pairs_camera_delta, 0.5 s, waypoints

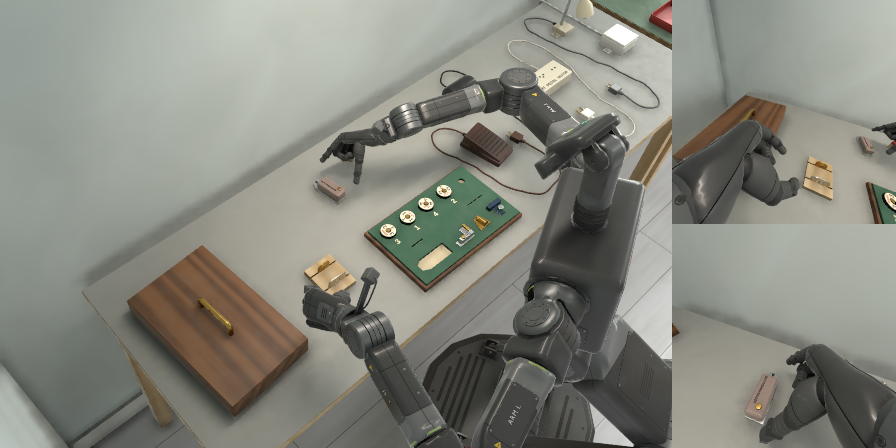R 10 -144 1793, -39 84 38, -77 -52 37, 68, tips 15 -10 124, 15 104 124, 7 43 74, -10 40 66, -22 39 59. L -15 141 1428, 12 -12 98, 98 19 -10, 24, tips 16 -20 124, 15 -74 125, 6 -43 74, -10 -40 66, -22 -39 60. Base. Camera 1406, 3 -61 -80

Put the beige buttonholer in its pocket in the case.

R: position x=-17 y=+36 z=+4 rotation rx=-0.6 ry=-0.1 rz=-0.1 grip=-1 thumb thumb_x=+0 thumb_y=+1 thumb_z=+1 index index_x=+0 index_y=+0 index_z=+0 middle middle_x=+0 middle_y=+0 middle_z=+0 ring ring_x=+0 ring_y=+0 ring_z=+0 little little_x=+0 little_y=+0 little_z=+0 | L: position x=+0 y=+0 z=+0 thumb thumb_x=+0 thumb_y=-1 thumb_z=+0 index index_x=+0 index_y=+0 index_z=+0 middle middle_x=+0 middle_y=+0 middle_z=+0 ring ring_x=+0 ring_y=+0 ring_z=+0 little little_x=+0 little_y=+0 little_z=+0 | base forward=+0 left=+0 turn_left=+0.0
